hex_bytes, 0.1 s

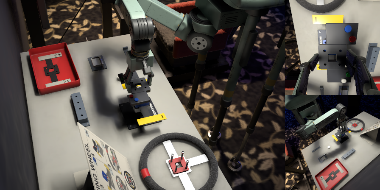R 17 833 875, 0 100 0, -94 0 -33, 72. Base. Camera 1844, 3 71 70, 100 -4 0

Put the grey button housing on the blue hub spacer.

8197F2867800800800737800800800
